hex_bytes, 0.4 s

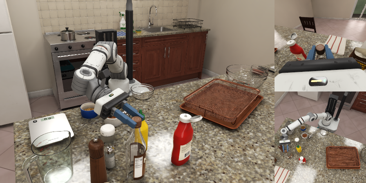R 0 358 547, 79 34 -51, -55 0 -84, 31. Camera 589, 1 43 90, 100 -1 0

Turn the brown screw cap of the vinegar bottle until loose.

8EB7FA7808E984B77FFFF
